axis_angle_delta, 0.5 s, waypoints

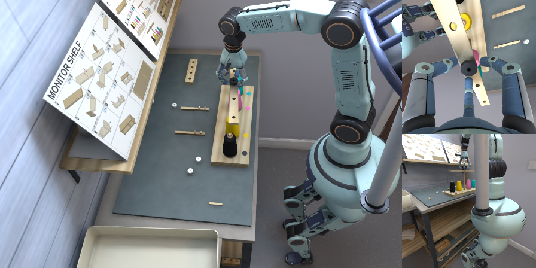R 373 -190 1142, -1 0 -100, 66 -76 0, 48, tips 0 -32 147, 28 16 146, -28 16 146. Base. Camera 366 767 2053, 10 -61 -79, -100 -7 -8

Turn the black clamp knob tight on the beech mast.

position: 0.0 0.0 0.0; rotation: 0.01 0.00 1.00 58.2; gripper: 4.9; thumb: 0.0 0.0 0.0; index: 0.0 0.0 0.0; middle: 0.0 0.0 0.0
base: 0.0 0.0 0.0
